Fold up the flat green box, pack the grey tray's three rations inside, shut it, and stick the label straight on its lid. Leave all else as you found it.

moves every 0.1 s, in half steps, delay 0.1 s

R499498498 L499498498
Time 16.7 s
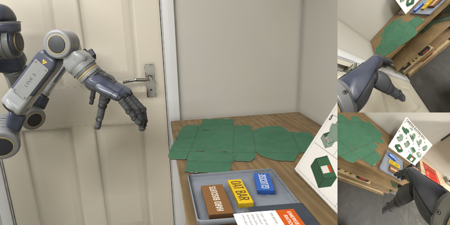C515 R466556443500600500599500490096t515488623i521606624m504606625r487607622l472604602e387560446 L435566552500600500401500510096t515512623i521394624m504394625r487393622l472396602e362572544

hold
Li501500500r500511501l500502501
R496500499 Li502500500m501500500r500542494l502524507
Li502500500m502500500r502563467l506554496
L496498499r503549448l507560468
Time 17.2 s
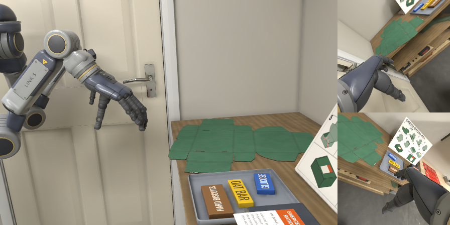C515 R466556443500600500599500490096t515488623i521606624m504606625r487607622l472604602e387560446 L435566552500600500401500510096t515512623i523395624m505394625r487425619l473413608e362572545

Ll505536455
Ll501509466
Ll500499485
R499498498 Lt500499500i500502501m500501500r500499495l500499494
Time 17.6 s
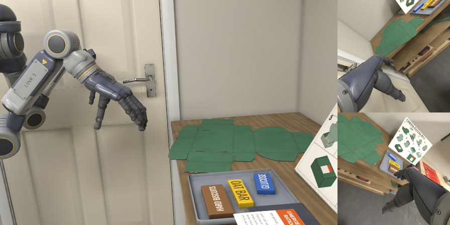C515 R466556443500600500599500490096t515488623i521606624m504606625r487607622l472604602e387560446 L435566552500600500401500510096t515512623i523394624m506394625r490461571l479462563e362572545

R499476498 L522494494499500496500t500491501i500512501m500509500
R497444497 L560484485499500489500t500489501i500514501m500512500
R498446499 L582478479498500485500t500486501i501511500m500512500
R498474499 L587478476498500483500t500488500i501510500m500512500
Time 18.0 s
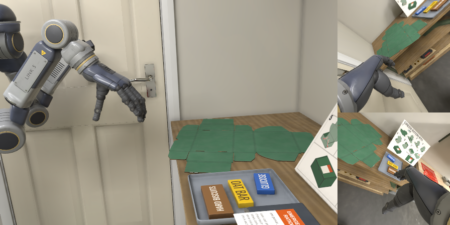C515 R466548443500600500599500490096t515488623i521606624m504606625r487607622l472604602e390557448 L444564550504600499401504511082t515502624i523408626m506404625r490460566l479461560e365571547

L587476476499500481500t500488500i500511500m500512500
L587476476499500481500t500494500i500509500m500511500e541480526
L587476476499500481500t500495500i500504500m500505500
L589476477499500481500t500496500i500502500m500503500
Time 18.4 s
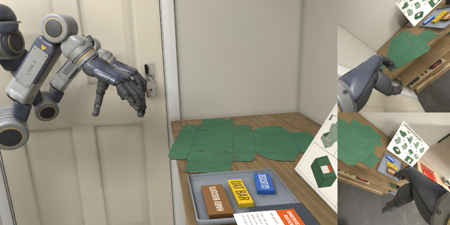C515 R466547443500600500599500490096t515488623i521606624m504606625r487607622l472604602e392555449 L464559546517599498402517511056t515490624i524420626m506418625r490460566l479461559e374567554

L589476477496500482500t500501500m500501500
L589478479496500482500t500494499i500504499m500504499r500500499l500500499
L587478478499498481500t500499500i500501500m501500500r499500500l501500500
L587476476499498481500t500493500i500502500m500503500r500500499e548478505
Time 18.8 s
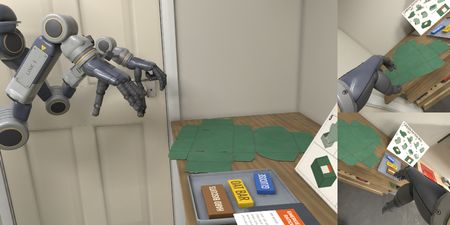C515 R466547443500600500599500490096t515488623i521606624m504606625r487607622l472604602e392555449 L485554541528596496405529511049t515486624i524422625m506421625r490460566l479461559e385562557

L587476476499500481500t500501500i500498500m500499500r500500501l500500501
L589476479499500481500t500501500
L589478479496500482500
L587478478496500482500
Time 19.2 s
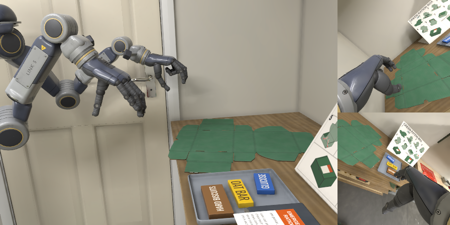C515 R466547443500600500599500490096t515488623i521606624m504606625r487607622l472604602e392555449 L505550537540591495409541510050t515485624i524421625m506421625r490460567l479461560e396557557

L587476478499500481500
L589476479499500481500e552468485
L565484482500498485500e538474490
L525492492e516490494
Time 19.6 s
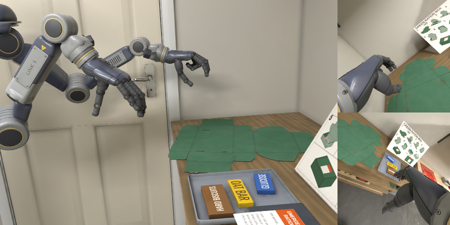C515 R466547443500600500599500490096t515488623i521606624m504606625r487607622l472604602e392555449 L525545532551586494415551510050t515485624i524421625m506420625r490460567l478461560e408551554

hold
L496496501499500498500
hold
hold
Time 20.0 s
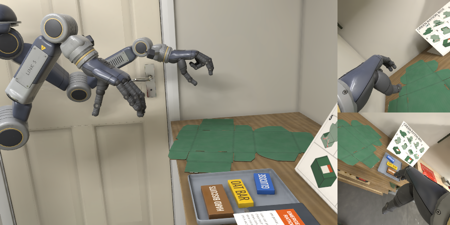C515 R466547443500600500599500490096t515488623i521606624m504606625r487607622l472604602e392555449 L527544532553585494416553509050t515485624i524421625m506420625r490460567l478461560e410550554

hold
hold
R497498497 L497496497
L495496496
hold
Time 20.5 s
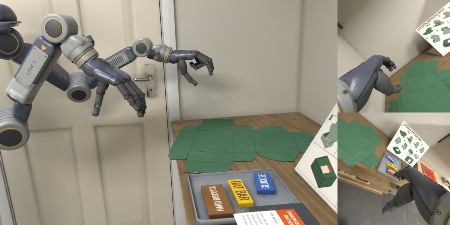C515 R466547443500600500599500490096t515488623i521606624m504606625r487607622l472604602e392555449 L527545532553585494416553509050t515485624i524421625m506420625r490460567l478461560e410550554

hold
L499498498
hold
Le504508485
hold
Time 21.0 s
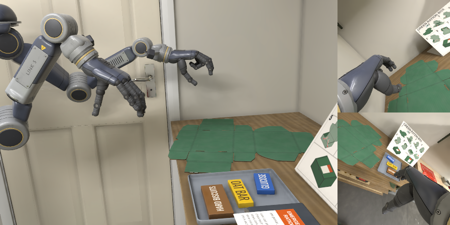C515 R466547443500600500599500490096t515488623i521606624m504606625r487607622l472604602e392555449 L527544532553585494416553509050t515485624i524421625m506420625r490460567l478461560e410550553

hold
hold
B502500501
B510501505
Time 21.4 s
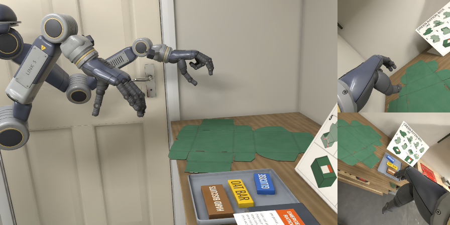C515 R466547443500600500599500490096t515488623i521606624m504606625r487607622l472604602e392555449 L527544532553585494416553509050t515485624i524421625m506420625r490460567l478461560e410551552

B521502512
R505502497 B531502518
B540503522
B546504525
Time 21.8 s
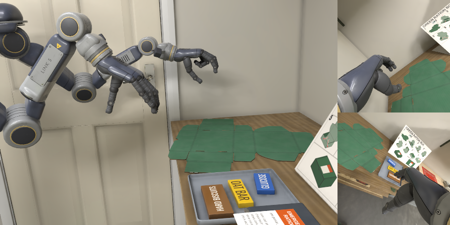C515 R477547448500600500600500494096t515488623i521606624m504606625r487607622l472604602e401555450 L534544539553585496416553506050t515485624i524421625m506420625r490460567l478461560e415551554

B548504526
B547504526
B544504525
B538503522
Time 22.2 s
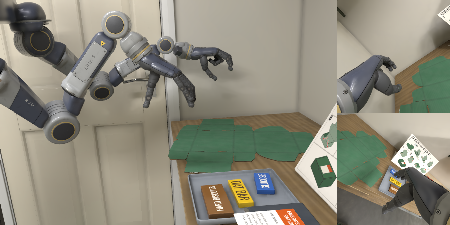C515 R499547459500600500600500502096t515488623i521606624m504606625r487607622l472604602e422555455 L549545554553585500415553499050t515485624i524421625m506420625r490460567l478461560e429551559

B530502517
B519502510
B508501504
hold
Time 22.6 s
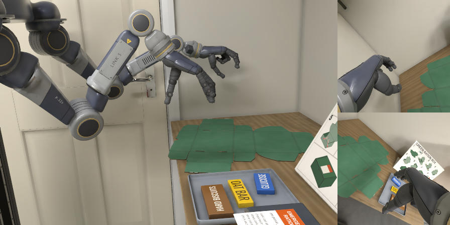C515 R511547466499600500600501506096t515488623i521606624m504606625r487607622l472604602e436555459 L557545564553585503415553495050t515485624i524421625m506420625r490460567l478461560e437551564

hold
hold
hold
hold
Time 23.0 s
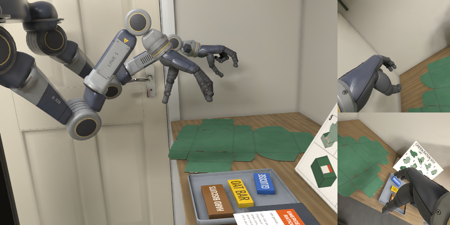C515 R510547466500600500600500506096t515488623i521606624m504606625r487607622l472604602e436555459 L555544563553585503416553495050t515485624i524421625m506420625r490460567l478461560e437551564

hold
hold
hold
hold
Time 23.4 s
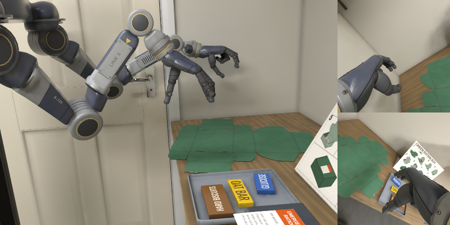C515 R511547466500600500600500506096t515488623i521606624m504606625r487607622l472604602e437555459 L556544563553585503415553495050t515485624i524421625m506420625r490460567l478461560e437551564

hold
R499508498e502506501 L499506498e502506499
R499520498e502520501 L499520498e502520501
R499534498e502534501 L499534498e502534501
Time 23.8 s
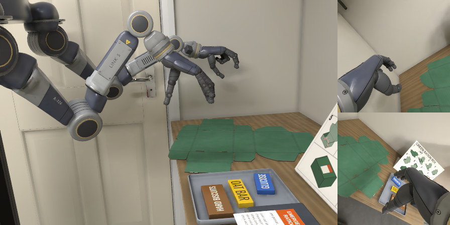C515 R510548466500600500600500506096t515488623i521606624m504606625r487607622l472604602e437556459 L556546563553585503415553495050t515485624i524421625m506420625r490460567l478461560e437552564

R499546498e499544498 L499544498e501542498
R499552498e495548495 L499550498e499546496
R499544498e499544498 L497544497e501542498
R497538497e502540501 L497538497e502540501
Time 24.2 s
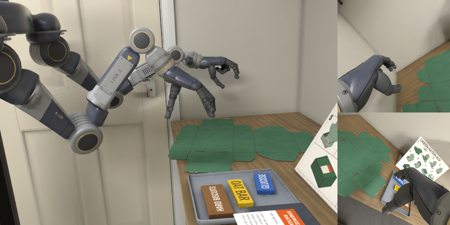C515 R511559466500600500600500506096t515488623i521606624m504606625r487607622l472604602e436565459 L556556563553585503415553495050t515485624i524421625m506420625r490460567l478461560e437561563

R496540499e502540501 L498538499e502540501
R498540499e502540501 L498538499e502540501
R499538498e502538501 L499534498e502538501
R499528498e505532504 L499526498e506534502
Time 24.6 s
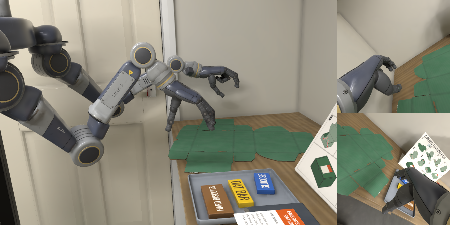C515 R511569466500600500600500506096t515488623i521606624m504606625r487607622l472604602e436577459 L556566564553585503416553495050t515485624i524421625m506420625r490460567l478461560e437572563

R497514497e507520504 L497514497e505522504
L497502497
hold
hold
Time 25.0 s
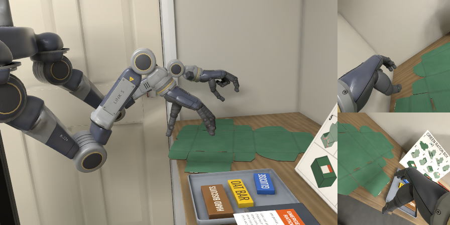C515 R510571466500600500600500506096t515488623i521606624m504606625r487607622l472604602e437579459 L556568563553585503416553495050t515485624i524421625m506420625r490460567l478461560e437575564

hold
hold
R501498498
R504492499501500496500
R512484501502500492500e510500494
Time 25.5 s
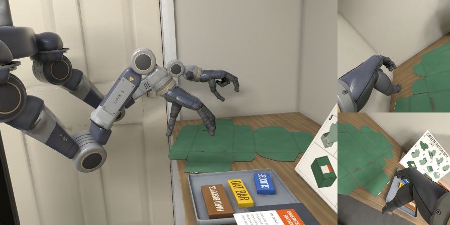C515 R511571466500600500600500506096t515488623i521606624m504606625r487607622l472604602e437579459 L556568563553585503415553495050t515485624i524421625m506420625r490460567l478461560e437575564

R521474506502500486500e518498488
R529464508503500482500e523498485
R535454509504500478500e528496481
R540446513505500474500e532496475
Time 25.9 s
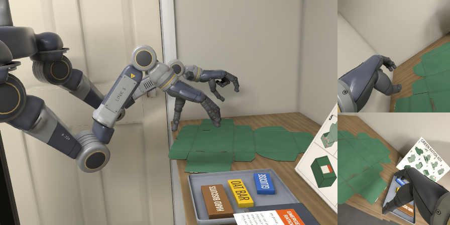C515 R516565467509600501599491506096t515488623i521606624m504606625r487607622l472604602e440579458 L556568563553585503415553495050t515485624i524421625m506420625r490460567l478461560e437575564

R543440516504498470500e535496470
R543436518505498468500e539494465
R542434522505496466500e540494461
R541434526505494466500e541492455
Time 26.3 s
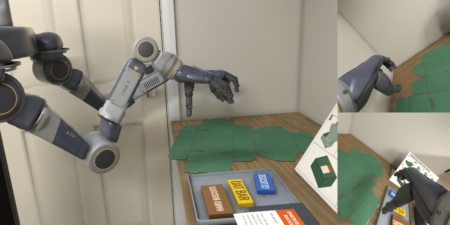C515 R526552471530595504595470506096t515488623i521606624m504606625r487607622l472604602e448577451 L556568563553585503415553495050t515485624i524421625m506420625r490460567l478461560e437575564

R538440529505492468500e543490448
R533448530502490469500e540490443
R529460531502490471500e538490438
R527474530502488476500e535490433
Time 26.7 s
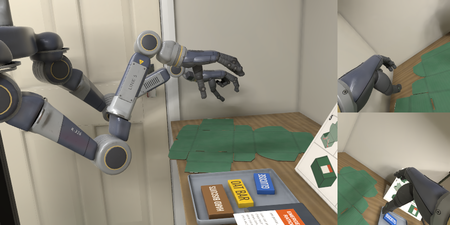C515 R536539478552585509584448511096t515488623i521606624m504606625r487607622l472604602e458575441 L556568563553585503416553495050t515485624i524421625m506420625r490460567l478461560e437575564

R526490528501486480500e532488430
R524506525500486484500e528488429
R521522520499486489500e522486427
R519536513498486493500e518484428
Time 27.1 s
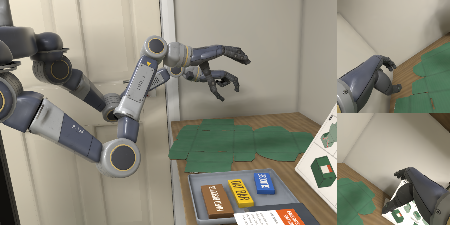C515 R542536486563576514574435518096t515488623i521606624m504606625r487607622l472604602e465572426 L556568563553585503415553495050t515485624i524421625m506420625r490460567l478461560e437575564

R519548505499488498500e513486429
R519560497499490502500e508486434
R518564488498492506500e505484437
R513568481498494508500e501486442
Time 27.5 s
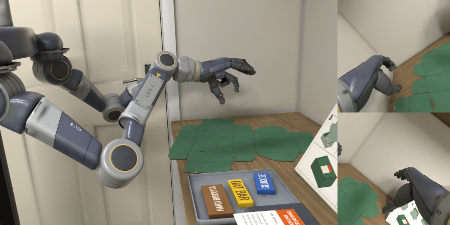C515 R547547488564575519570434525096t515488623i521606624m504606625r487607622l472604602e468569411 L556568563553585503415553495050t515485624i524421625m506420625r490460567l478461560e437575564

R510568478500494508500e498488448
R509562475500496508500e496488453
R507554475500498508500e496488462
R504546476500498508500e498490470
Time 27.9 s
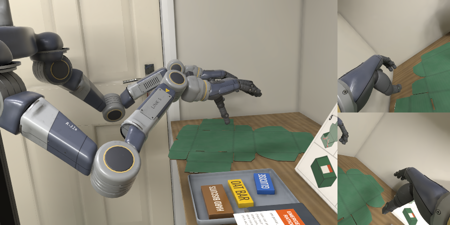C515 R550562483558579520573438529096t515488623i521606624m504606625r487607622l472604602e468566399 L556568563553585503416553495050t515485624i524421625m506420625r490460567l478461560e437575564

R501536480500500506500e498492477
R500524485501500504500e498496485
R500512492e500496494
R499504496499500502500e500498500
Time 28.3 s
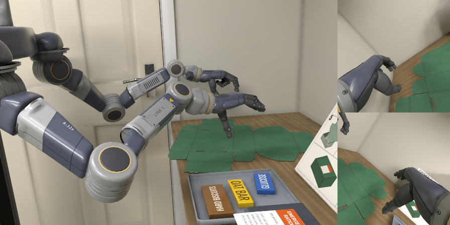C515 R551570479554581521576442529096t515488623i521606624m504606625r487607622l472604602e467565393 L556568563553585503415553495050t515485624i524421625m506420625r490460567l478461560e437575564

hold
hold
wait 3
R496496501
hold
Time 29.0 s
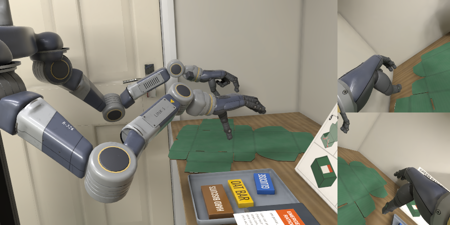C515 R551571479553582520577443529096t515488623i521606624m504606625r487607622l472604602e467564393 L556568563553585503415553495050t515485624i524421625m506420625r490460567l478461560e437575564

hold
hold
hold
Re492520512
Re485538525
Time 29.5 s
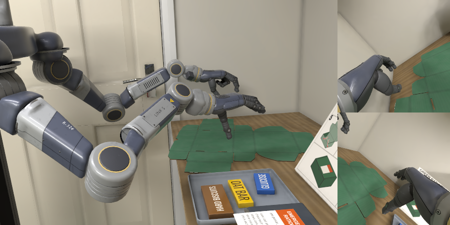C515 R551571479554582520577443529096t515488623i521606624m504606625r487607622l472604602e467564393 L556568563553585503415553495050t515485624i524421625m506420625r490460567l478461560e437575564

Re481542530
Re481538530
hold
Re495510509
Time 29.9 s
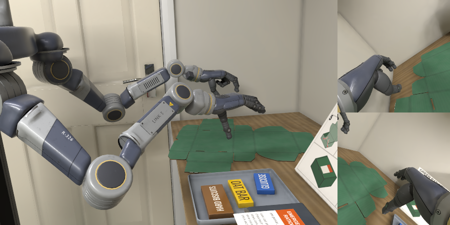C515 R551571479553582521577443529096t515488623i521606624m504606625r487607622l472604602e463573399 L556568563553585503415553495050t515485624i524421625m506420625r490460567l478461560e437575564

R499498498
hold
hold
R499514498t500505501i500496501m500495500r500495500l500497502 L523522515t500495500i500505500m500504500
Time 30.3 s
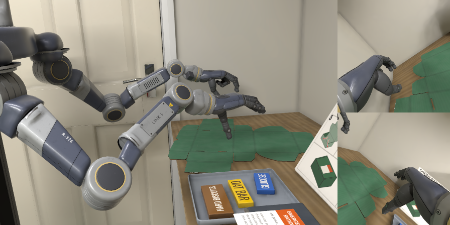C515 R551571479553582520577443529096t515488623i521606624m504606625r487607622l472604602e463574400 L556568563553585503415553495050t515485624i524421625m506420625r490460567l478461560e437575564

R499530498t500512501i500488501m500488500r500488500l500491505 L548548530t500488500i500512500m500511500
R501538496t500512501i500487501m500488500r500488500 L552558531m500511500
R503540497t500512500i500489500m500488500r500488500l501491504 L546556523t501491498i499503499m500503499r500500499l500500499
R505542497t500512500i500489500m500488500r500488500l501490503 L534554513t500499500i500502500m500502500
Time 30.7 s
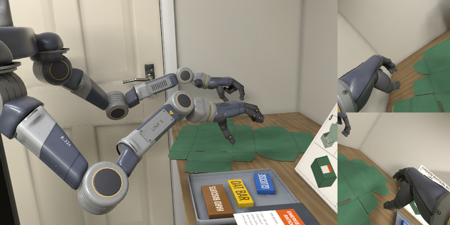C515 R552578479553582520577443529078t515500624i521592626m504594625r488594622l472596607e461577400 L565578569553585503415553495029t515475624i524431625m506431625r490460567l478461560e441573563

R505544495t500504500i500499500m500499500r500494500l500494502 L521550506t500496499i500504499m500503499
R507546496t501516500i500492500m500496500r500495500l500494501 L515550500t501484496i499510498m500510498r500500497l501500498
R509544496t500501500i500501500m500499500l500497500 L511548497t500499500i500500501m500501500r500499500l501500500
R505526497t500513499i500492500m500494500 L505528497t501492498i500504499m500504499r500499499l501500499
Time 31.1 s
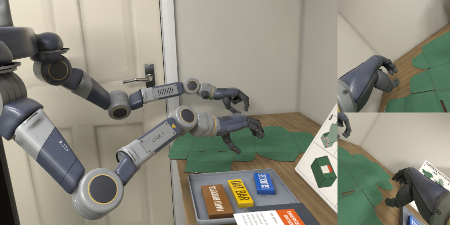C515 R554588479553582520577443529057t516514625i521584626m504587625r488585622l472586610e457580401 L570590571553585503415553495012t516464622i523438624m506437623r490460564l479461558e444572561

Rt499496500i500499500m500497500 Lt499509503i501496501m500496502r500500502l500500502
Rt500506499i500496499 Lt499508502
R499498498t500494500i500501500m500499500 L497496497l500500501
hold
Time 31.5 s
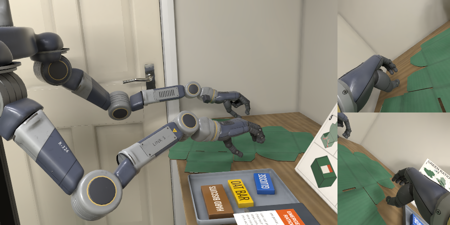C515 R554590479553582520577443529050t515517624i521580625m504583625r488583622l473585609e456581402 L571593571553585503415553495024t515472624i524434625m506433625r490460566l479461560e445572560

Ri500502500
hold
R496498499
L499496498
hold
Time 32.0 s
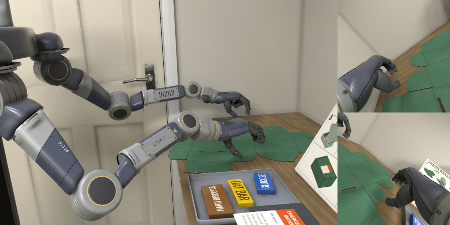C515 R554590479553582520577443529056t515511624i521582625m504583625r488583622l473585609e456581402 L571593571553585503415553495026t515474624i524433625m506433625r490460566l479461560e445572560

hold
hold
R498508499 L497508497
R500518500 L497518495
R499524502e497502503 L495522495
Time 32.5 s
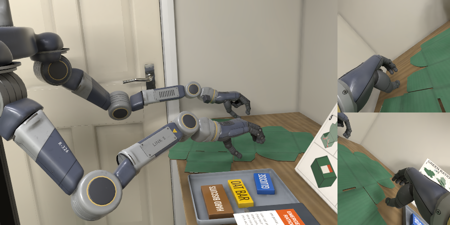C515 R554591479553582520577443529056t515511624i521583625m504583625r488583622l473585609e456582402 L571593571553585503416553495026t515474624i524433625m506433625r490460566l479461560e445572559

R495522503e497502503 L493520494
R490512506 L488512492500502500500
R482506512 L477502492
R478504513 L464502494
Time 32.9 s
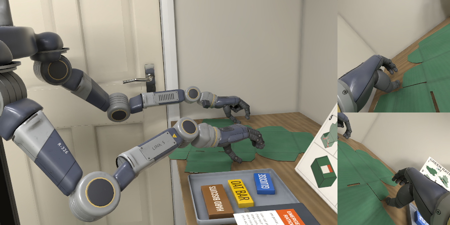C515 R554595479554582520577443529054t514513624i521583625m504583625r488583622l473585609e455583402 L570598569553585502416553496025t515473624i524433625m506433625r490460566l479461560e443574559

R477502510t501496500 L452500499
R474502505t501495500 L439500504
R472502503t501494500 L428500507t500503501e441536505
R473502501t502493501 L424500506t500504501e437534502
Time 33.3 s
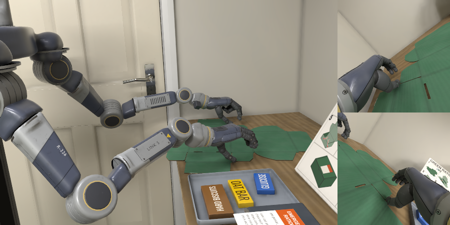C515 R549595482554582521576443529053t514515624i521583625m504583625r488583622l473585609e452585403 L560598569553585502416553496023t515471624i524433625m506433625r490460566l479461560e434581559

R473502501 L424500506
R472502503t502493500 L424500504t500505501
R472504503t501493500 L426500505
R472504503 L433500502t500505501
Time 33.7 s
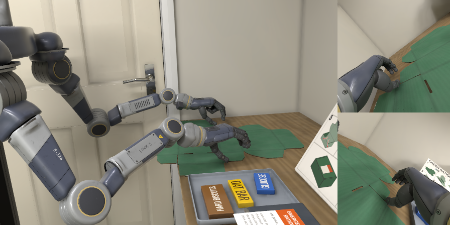C515 R544595482554582521576442529054t515513625i521583625m504583625r488583622l473585609e449587403 L543598571553584502416554496024t515472624i524433625m506433625r490460566l479461560e420589557

R472504503t501492500 L440502500t500505501
R471504500 L454502500t500505501
R473502499t501492500 L471498500t500506501
R488484497t501492500 L489480501
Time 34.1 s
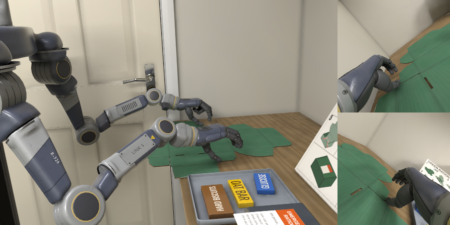C515 R538595483554582521576442529055t515513624i521583625m504583625r488583622l473585609e445590403 L531598571554584502416554496024t515472624i524433625m506433625r490460566l479461560e411594552

R504464495e523484492 L505460504
R512446495t500499500 L514446504t500500499
R512446493t499504500 L514446504t500497499
R505466495t499505500 L506464502
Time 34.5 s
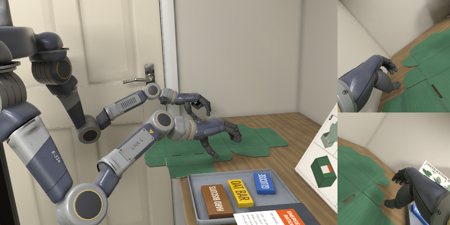C515 R538588482553582520577443529062t516505625i521583625m504583625r488583622l473585609e449588402 L531591572553585502415553496030t515477625i524433625m506433625r490460566l479461560e413593554

R501486498t499504500 Lt500498500
L499496498
Lt500499500
hold
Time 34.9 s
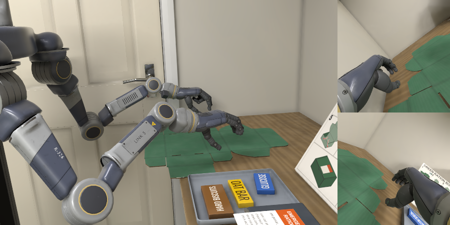C515 R539584482553582520577443529057t515510625i521583625m504583625r488583622l473585609e451586402 L532586572553585502415553496027t515474624i524433625m506433625r490460566l479461560e415591557

hold
R499500498 L498500499
hold
R499500498 L498500499
hold
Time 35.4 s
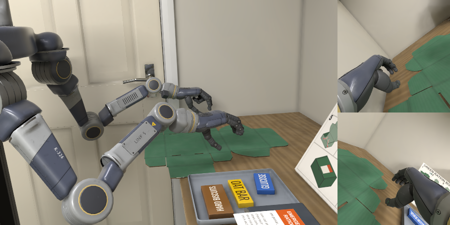C515 R539584482553582520577443529057t515511625i521583625m504583625r488583622l473585609e451586402 L532586573553585502415553496026t515474624i524433625m506433625r490460566l479461560e415591557

hold
hold
R504496495510506509500 L467502470502504501500t500495500i500504500m500505500e477514485
R510492492519512520500 L437504443502508501500
R513488491524514525500 L425504434500510500500t500495500i500504500m500505500
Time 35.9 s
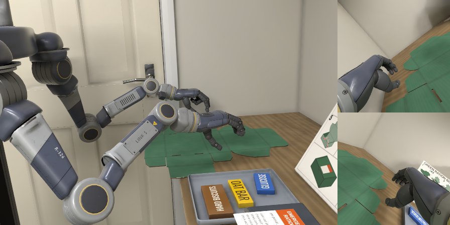C515 R540584481550584523580445524057t515511625i521583625m504583625r488583622l473585609e451586402 L527587568553585502415553498021t515471624i524435625m506435626r490460566l479461560e412592555

R513488491524514525500 L425504432500510500500t500496500i500504500m500504500
R515490492524514525500 L427506433500510500500t500496499i499502500m500503499r500500499
R515492492524512525500 L427506434500512500500t501487496i499506498m500507497r500500497l500500498
R513492491525512523500 L427506434500512500500t500497499i500501499m500502499r500500499l501500500
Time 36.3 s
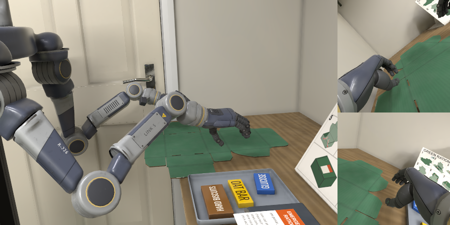C515 R543582480536587534591460506057t515511625i521583625m504583625r488583622l473585609e456583405 L512589554553585498416553504011t515466624i523439625m506440625r490460566l479461559e402600540

R513490491525514523500 L425506432499512502500t500493498i500504499m500504499r500500499l500500499
R512490493524514525500 L427508434499510502500t501490496i499506498m500505498r500500497l500500497
R513492491522514525500e519480505 L429510439500510500500t499506502i500499501m500497501r500500501l500500501
R513492491522514525500 L442522453500508500500m500495502
